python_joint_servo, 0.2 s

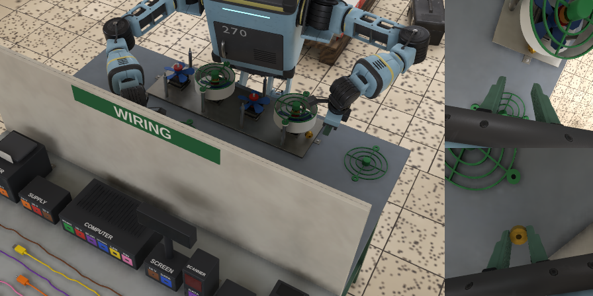R joints 100 31 -85 70 -98 87 -92, 597 -226 65, 0 0 -100, 75 66 0, 25. L joints 127 73 -111 113 -73 89 -55, 376 368 140, -23 -14 -96, -97 6 22, 42. Torso joints 459. Base. Camera 1756 451 1445, -65 -21 -73, -32 95 1
right.servo_j([1.739, 0.538, -1.487, 1.228, -1.713, 1.512, -1.609])
right.gripper.move(0.025)
left.servo_j([2.219, 1.279, -1.944, 1.965, -1.271, 1.559, -0.962])
left.gripper.move(0.042)
torso.move(0.459)
base.move(0.000, 0.000, 0.000)

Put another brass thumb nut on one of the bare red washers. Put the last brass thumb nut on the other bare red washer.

right.gripper.move(0.017)
left.servo_j([2.166, 1.245, -1.943, 1.890, -1.204, 1.566, -1.140])
